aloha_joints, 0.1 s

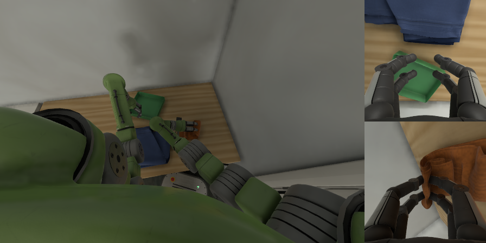R joints -57 32 16 22 73 140 89, 454 25 74, 36 -83 -43, 14 50 -85, 3, tips 18 -7 146, 18 13 144, -18 12 145, -18 -6 147. L joints 33 -23 75 62 63 -152 -35, 403 406 157, 0 0 -100, -41 91 1, 32, tips 18 24 147, 18 -24 146, -18 -24 146, -18 24 146. Torso joints 741. Base. Camera 96 19 789, 46 12 -88, 26 -97 0
[0.568, -0.399, 1.306, 1.089, 1.103, -2.655, -0.608, 0.25, 0.018, 0.024, 0.147, 0.018, -0.024, 0.146, -0.018, -0.024, 0.146, -0.018, 0.024, 0.146, -0.987, 0.558, 0.282, 0.393, 1.276, 2.444, 1.549, 0.03, 0.018, -0.007, 0.146, 0.018, 0.013, 0.144, -0.018, 0.012, 0.145, -0.018, -0.006, 0.147, 0.741, 0.000, 0.000, 0.000]

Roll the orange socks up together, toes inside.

[0.568, -0.399, 1.307, 1.089, 1.103, -2.655, -0.608, 0.25, 0.018, 0.024, 0.147, 0.018, -0.025, 0.146, -0.018, -0.025, 0.146, -0.018, 0.024, 0.146, -0.983, 0.542, 0.299, 0.397, 1.269, 2.448, 1.540, 0.00, 0.019, 0.020, 0.129, 0.018, -0.022, 0.124, -0.018, -0.024, 0.123, -0.018, 0.032, 0.118, 0.741, 0.000, 0.000, 0.000]
